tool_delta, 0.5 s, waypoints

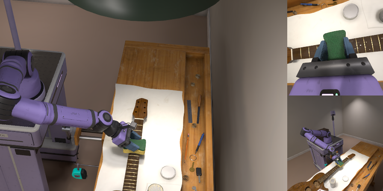R 11 1391 1098, 76 64 -8, -10 0 -99, 46. Camera 1484, 2 71 71, 100 -3 0

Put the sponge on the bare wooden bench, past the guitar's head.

R499512501501500500498
